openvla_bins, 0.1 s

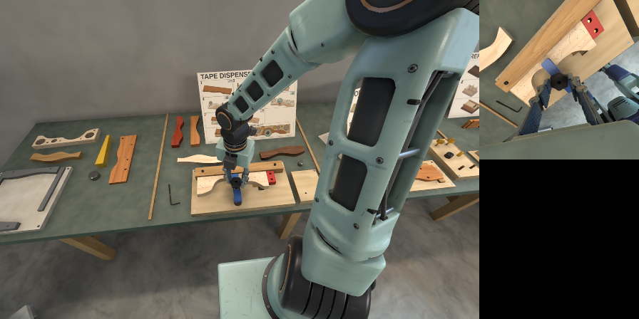R -11 70 684, 0 62 78, 94 27 -22, 41. Base. Camera 680, 0 -62 -78

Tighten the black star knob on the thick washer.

128 128 128 128 156 163 50 128 128 128
